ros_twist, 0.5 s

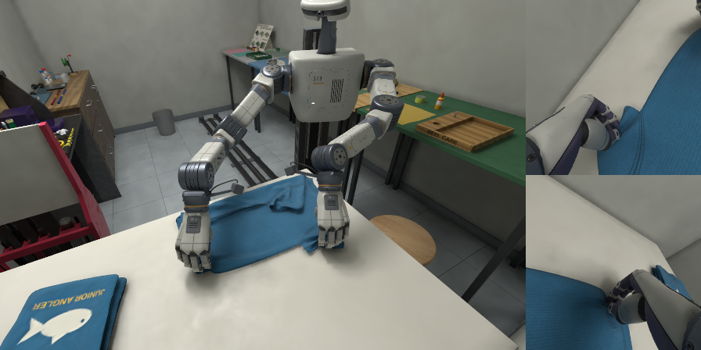R 773 -438 816, 3 0 -100, 100 -6 3, 0, tips 15 46 122, 21 54 125, 4 54 124, -13 51 122, -28 53 109. L 721 -131 817, 3 0 -100, -100 9 -3, 0, tips 16 -43 123, 21 -57 125, 4 -55 124, -12 -52 122, -28 -54 109. Base. Camera 1169 -280 1362, -81 -1 -58, 3 100 -5

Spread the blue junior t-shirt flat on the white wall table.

right_twist: {linear: {x: -0.006, y: -0.005, z: 0.022}, angular: {x: 0.00, y: 0.00, z: 0.00}}
right_gripper: {position: 0.000}
right_thumb: {thumb_x: 0.000, thumb_y: 0.000, thumb_z: 0.000}
right_index: {index_x: 0.000, index_y: 0.000, index_z: 0.000}
right_middle: {middle_x: 0.000, middle_y: -0.004, middle_z: 0.000}
right_ring: {ring_x: 0.000, ring_y: -0.002, ring_z: 0.000}
right_little: {little_x: 0.000, little_y: 0.000, little_z: 0.000}
left_twist: {linear: {x: -0.016, y: -0.008, z: 0.048}, angular: {x: 0.00, y: 0.00, z: 0.00}}
left_gripper: {position: 0.000}
left_thumb: {thumb_x: 0.000, thumb_y: 0.000, thumb_z: 0.000}
left_index: {index_x: 0.000, index_y: 0.000, index_z: 0.000}
left_middle: {middle_x: 0.000, middle_y: 0.000, middle_z: 0.000}
left_ring: {ring_x: 0.000, ring_y: 0.004, ring_z: 0.000}
left_little: {little_x: 0.000, little_y: 0.000, little_z: 0.000}
cmd_vel: {linear: {x: 0.000, y: 0.000}, angular: {z: 0.000}}
